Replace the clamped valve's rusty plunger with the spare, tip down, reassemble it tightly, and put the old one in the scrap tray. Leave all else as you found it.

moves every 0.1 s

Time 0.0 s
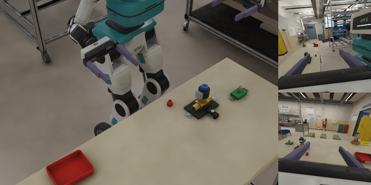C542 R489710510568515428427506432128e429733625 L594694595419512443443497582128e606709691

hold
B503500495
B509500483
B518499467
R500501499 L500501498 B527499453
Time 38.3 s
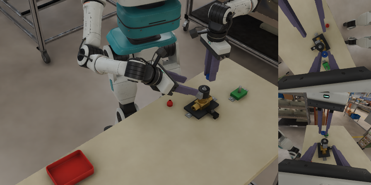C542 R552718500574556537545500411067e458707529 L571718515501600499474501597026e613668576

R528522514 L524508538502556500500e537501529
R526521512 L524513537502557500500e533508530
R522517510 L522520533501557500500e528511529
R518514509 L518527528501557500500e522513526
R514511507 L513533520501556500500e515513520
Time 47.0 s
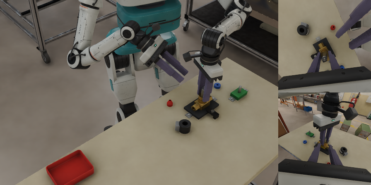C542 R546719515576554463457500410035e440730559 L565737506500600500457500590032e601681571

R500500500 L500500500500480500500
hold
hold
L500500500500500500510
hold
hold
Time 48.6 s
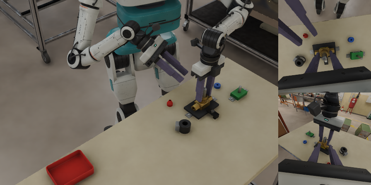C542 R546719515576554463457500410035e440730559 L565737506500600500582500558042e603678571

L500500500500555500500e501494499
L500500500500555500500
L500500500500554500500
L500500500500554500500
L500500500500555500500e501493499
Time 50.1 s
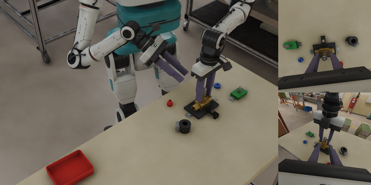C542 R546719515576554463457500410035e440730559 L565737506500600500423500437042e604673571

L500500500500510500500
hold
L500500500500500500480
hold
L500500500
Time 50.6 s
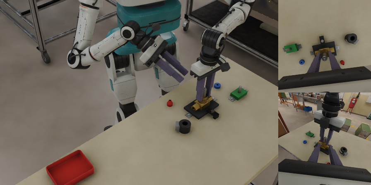C542 R546719515576554463457500410035e440730559 L565737506500600500420500440033e603673571

hold
L500500500500496500500
L500500500500477500500e501497500
L500500500500456500500
L500500500500447500500
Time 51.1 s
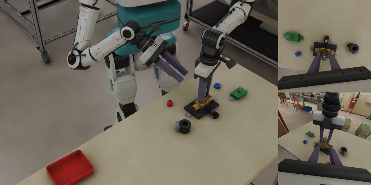C542 R546719515576554463457500410035e440731558 L565737506500600500455500411033e604672571

L500500500500446500500
L500500500500446500500
L500500500500445500500e500500500
L500500500500445500500
L500500500500445500500
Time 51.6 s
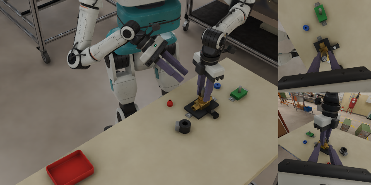C542 R546719515576554463457500410035e440731559 L565737506500600500555500416033e604674571

L500500500500445500500
L500500500500446500500
L500500500500446500500
L500500500500445500500e500500500
L500500499500445500500
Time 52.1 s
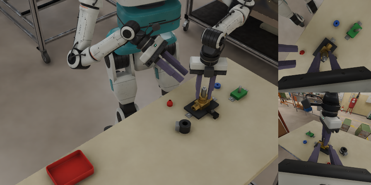C542 R546719515576554463457500410035e440731559 L565737506500600500600500506033e603676571

L500500499500446500500
L500500499500446500500
L500500500500445500500
L501500500500445500500
L501500500500445500500e499503500
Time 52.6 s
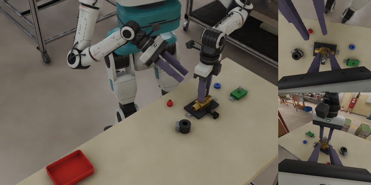C542 R546719515576554463457500410035e440731559 L565737506500600500545500589033e602679571

L501500500500445500500
L500500500500446500500
L501500500500446500500e498504500
L501500500500449501500
L501500500500468500500
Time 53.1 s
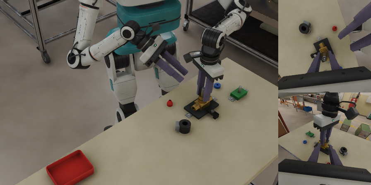C542 R546719515576554463457500410035e440730559 L565737506500600500452500588033e601681571

L501500500500489500500
hold
hold
L501500500500500500510
hold
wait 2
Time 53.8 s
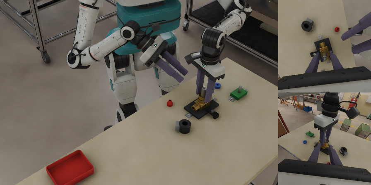C542 R546719515576554463457500410035e440730559 L565737506500600500448500585043e601682571

hold
L499500500
L499500500500513500500
L499500500500535500500
L500500500500550500500e503492499
L500500500500554500500
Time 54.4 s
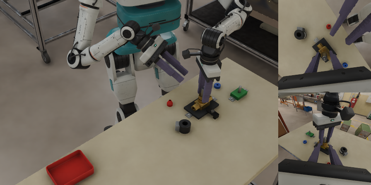C542 R546719515576554463457500410035e440730559 L565737506500600500491500600043e602680571

L500500500500554500500
L500500500500555500500
L500500500500555500500
L500500500500554500500e501492498
L500500500500554500500
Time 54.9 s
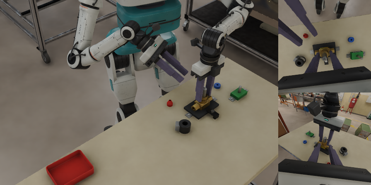C542 R546719515576554463457500410035e440731559 L565737506500600500582500558043e603677571

L500499500500555500500
L500500500500555500500
L500500500500554499500
L500500500500554499500
L500500500500555500500e501495500
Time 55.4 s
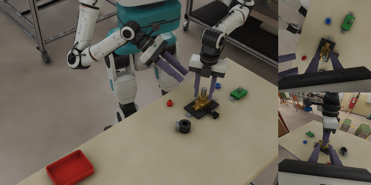C542 R546719515576554463457500410035e440731559 L565737506500600500591500458043e603676571

L500500500500555500500
L501500500500554500500
L500500500500554500500
L500500500500554500500e502496501
L500500500500555500500
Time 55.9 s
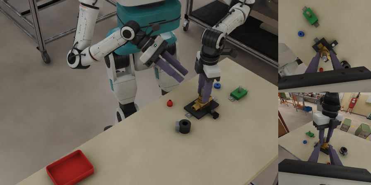C542 R546719515576554463457500410035e440730559 L565737506500600500509500400043e604673571

L500500500500555500500
L500500500500554500500e501495500
L500500500500554500500
L500500500500542500500
L500500500500520500500
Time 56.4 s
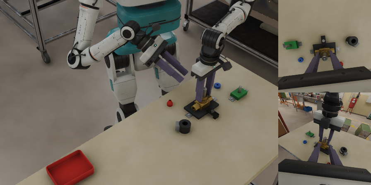C542 R546719515576554463457500410035e440731559 L565737506500600500423500436043e604672571

hold
hold
L500500500500500501479
hold
hold
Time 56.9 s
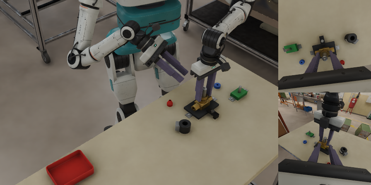C542 R546719515576554463457500410035e440731559 L565737506500600500420500440043e604672571

hold
hold
hold
L500500500500487499500
L500500500500465499500
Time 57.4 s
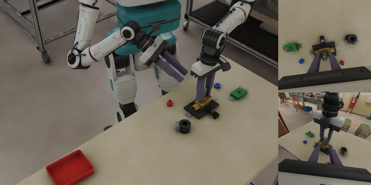C542 R546719515576554463457500410035e440731559 L565737506500600500425500434033e604672571

L500500500500450500500
L500500500500446500500e500500500
L500500500500446500500
L500500500500445500500
L500500500500445500500
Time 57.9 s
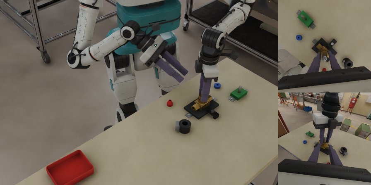C542 R546719515576554463457500410035e440730559 L565737506500600500516500401033e604674571

L500500500500446500500e499501499
L500500500500446500500
L500500500500445500500
L500500500500445500500
L500500500500445500500e499503500
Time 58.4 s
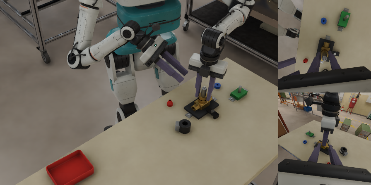C542 R546719515576554463457500410035e440731559 L565737506500600500593500464033e603676571

L500500500500445500500
L500500500500446500500
L500500500500446500500e499502500
L500500500500445500500
L500500500500445500500
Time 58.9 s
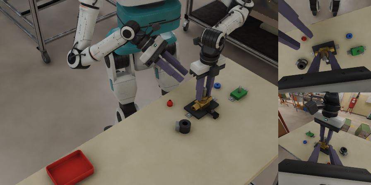C542 R546719515576554463457500410035e440730559 L565737506500600500578500563033e603677571

L500500500500446500500
L500500500500446500500e499503500
L500500500500445500500
L500500500500445500500
L500500500500445500500
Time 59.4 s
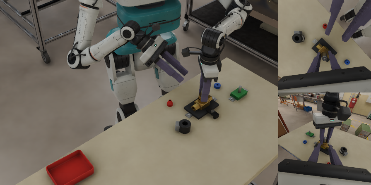C542 R546719515576554463457500410035e440731559 L565737506500600500484500599033e602680571

L500500500500458500500e500502501
L500500500500480500500
hold
hold
L500500500500500500510
L500500500500500500509
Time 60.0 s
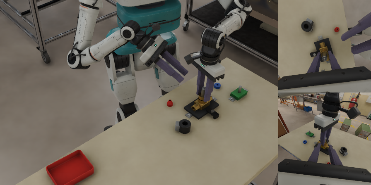C542 R546719515576554463457500410035e440731559 L565737506500600500448500585033e601681571

hold
hold
L500500500500504500500
L500500500500524500500
L500500500500544500500
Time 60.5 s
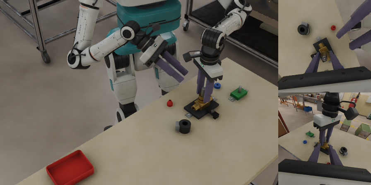C542 R546719515576554463457500410035e440731559 L565737506500600500471500596042e601680571

L500500500500553500500
L500499500500554500500
L500500500500554500500e503493500
L500500500500555500500
L500500500500555500500
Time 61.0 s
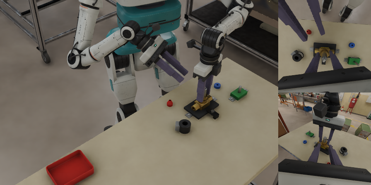C542 R546719515576554463457500410035e440731559 L565737506500600500568500573042e603678571

L500500500500555501500
L500500500500554500500
L500500500500554500500e501493499
L500500500500555500500
L501500500500554500500
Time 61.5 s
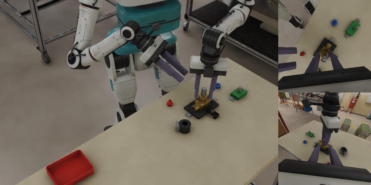C542 R546719515576554463457500410035e440731559 L565737506500600500598500478042e603675571

L500500500500554500500
L500500500500555500500
L500500500500555500500e501494500
L500500500500554500500
L500499500499554500500
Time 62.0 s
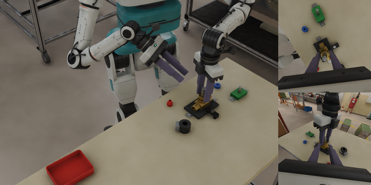C542 R546719515576554463457500410035e440730559 L565737506500600500530501405042e604673571

L500500500499555500500
L501500499500555499500
L500500499500554500500e500496500
L499500500500554500500
L500500500500551500500
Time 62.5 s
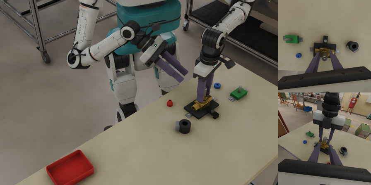C542 R546719515576554463457500410035e440731559 L565737506500600500433500426042e604672571

L500500500500531500500
L500500500500510500500
hold
L500500500500500500480
hold
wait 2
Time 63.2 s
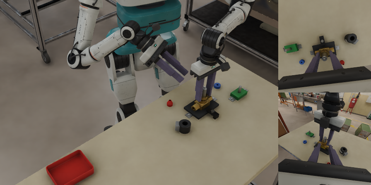C542 R546719515576554463457500410035e440731559 L565737506500600500420500440042e603672571

hold
L500500500
L500500500500496500500
L500500500500477500500e502499502
L500500500500456500500
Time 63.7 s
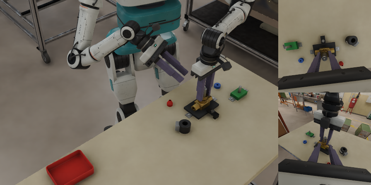C542 R546719515576554463457500410035e440731559 L565737506500600500431500428033e604672571

L500500500500447500500
L500500500499446500500e502501501
L500499500500446500500
L500499500500445500500
L500499500500445500500
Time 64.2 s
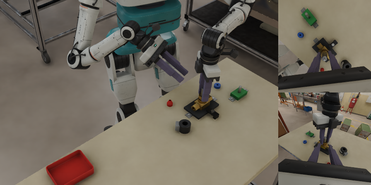C542 R546719515576554463457500410035e440731559 L565736506500600500526500403033e604673571

L500499500500445500500
L500499500500445500500e500500500
L500499500500446500500
L500499499500446500500
L500498499500445500500
